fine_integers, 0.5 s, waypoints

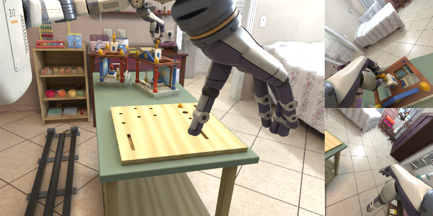R 484 -419 287, 0 0 -100, 100 0 0, 96, tips 15 -12 123, 21 106 124, 4 106 125, -13 107 122, -28 104 102. L 619 579 266, 5 7 -100, -94 -34 -8, 7, tips 15 -36 124, 24 -58 125, 6 -58 125, -10 -41 61, -21 -40 55. Base. Camera 294 -704 439, 26 89 -38, 96 -26 5
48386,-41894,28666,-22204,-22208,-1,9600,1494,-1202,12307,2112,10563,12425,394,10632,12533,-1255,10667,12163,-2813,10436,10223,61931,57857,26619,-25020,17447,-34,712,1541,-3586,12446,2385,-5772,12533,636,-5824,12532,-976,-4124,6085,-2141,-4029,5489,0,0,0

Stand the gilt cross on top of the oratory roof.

48341,-41904,28651,-22209,-22207,6,9600,1492,-1200,12307,2112,10562,12425,393,10631,12533,-1256,10666,12164,-2814,10435,10224,61944,57840,25822,-25019,17448,-36,0,1546,-4101,12336,2334,-5586,12481,624,-5594,12442,-987,-4094,6102,-2109,-4028,5474,0,43,1
